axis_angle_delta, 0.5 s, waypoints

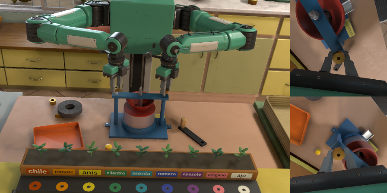R 572 -111 989, 1 1 -100, -79 62 0, 29. L 570 100 987, 0 0 -100, -79 61 0, 29. Base. Camera 1823 -74 1791, -83 6 -56, 3 100 6

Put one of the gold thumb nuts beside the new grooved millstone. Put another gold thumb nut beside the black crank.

right position: -0.6 -9.2 3.0; rotation: -0.03 0.01 -1.00 14.5; gripper: 1.9
left position: -3.5 7.3 1.6; rotation: 0.00 0.02 -1.00 15.3; gripper: 0.0
base: 0.0 0.0 0.0
